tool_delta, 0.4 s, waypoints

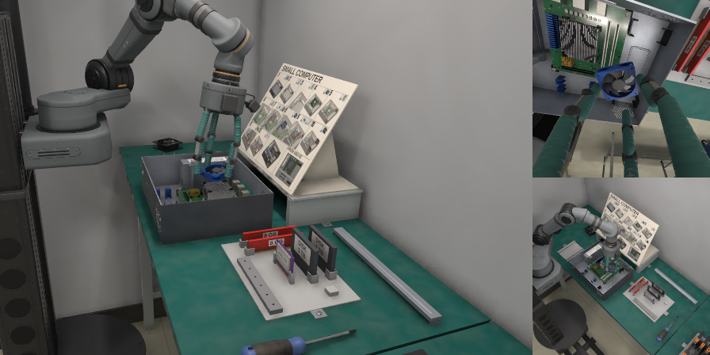R -113 352 983, -14 98 -13, 97 11 -21, 70. Base. Camera 491, 2 35 94, 100 -5 0

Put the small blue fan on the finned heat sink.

R588471513510499541492 B500500500
